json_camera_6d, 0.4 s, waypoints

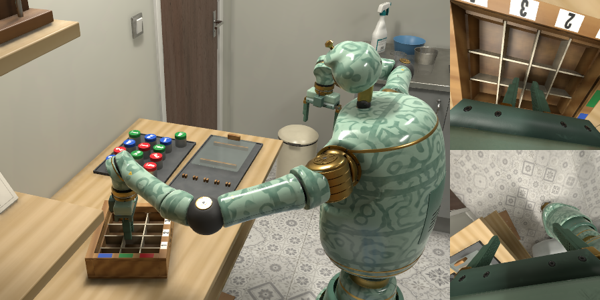R 349 -102 1909, -1 88 48, 81 29 -51, 110. L -271 230 1472, -1 88 48, 0 48 -88, 26. Base. Camera 1820, 1 -88 -48
{"right": {"position": [0.349, -0.102, 1.909], "rotation": [0.592, -0.385, 0.708, 0.806, 0.292, -0.515], "gripper": 0.110}, "left": {"position": [-0.271, 0.230, 1.472], "rotation": [1.000, 0.007, 0.007, 0.003, 0.479, -0.878], "gripper": 0.026}, "base": [0.000, 0.000, 0.000]}

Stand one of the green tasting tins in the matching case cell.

{"right": {"position": [0.350, -0.101, 1.909], "rotation": [0.592, -0.385, 0.708, 0.806, 0.292, -0.515], "gripper": 0.110}, "left": {"position": [-0.266, 0.169, 1.470], "rotation": [0.929, -0.169, 0.329, 0.370, 0.448, -0.814], "gripper": 0.053}, "base": [0.000, 0.000, 0.000]}
